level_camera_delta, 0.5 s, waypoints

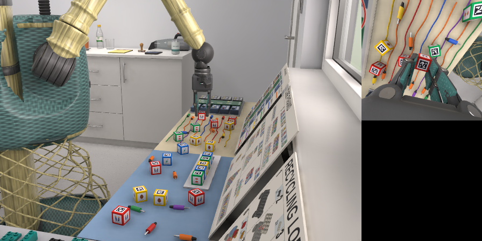R 86 392 1406, 1 100 0, -100 1 10, 29. Base. Camera 1168, 0 29 96, 100 0 0

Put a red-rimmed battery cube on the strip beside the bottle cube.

R506486296499512500492 B500500500
